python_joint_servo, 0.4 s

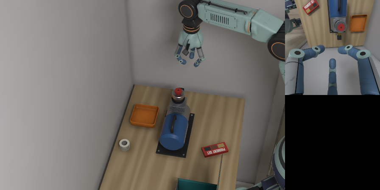R joints 44 6 82 7 84 11, 339 -294 345, 0 0 -100, 57 -82 0, 34, tips 0 -29 145, 20 12 145, -20 12 145. Torso joints 177. Camera 665 1020 1567, -7 -69 -72, -99 15 -4
arm.servo_j([0.767, 0.109, 1.424, 0.129, 1.472, 0.191])
arm.gripper.move(0.034)
arm.move_thumb(0.000, -0.029, 0.145)
arm.move_index(0.020, 0.012, 0.145)
arm.move_middle(-0.020, 0.012, 0.145)
torso.move(0.177)

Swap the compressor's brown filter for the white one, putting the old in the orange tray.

arm.servo_j([0.692, 0.143, 1.405, 0.119, 1.453, 1.060])
arm.gripper.move(0.042)
arm.move_thumb(0.000, -0.029, 0.146)
arm.move_index(0.025, 0.015, 0.146)
arm.move_middle(-0.025, 0.015, 0.146)
